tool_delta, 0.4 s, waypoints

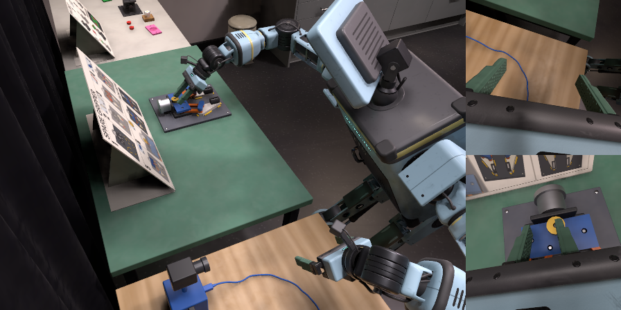R -199 861 1193, -67 70 -27, -41 -4 91, 37. L 220 777 471, -34 71 62, 87 0 48, 110. Base. Camera 938, 1 70 71, 100 -1 0

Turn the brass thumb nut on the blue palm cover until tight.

R497491510501497501499 L500499500 B500500500
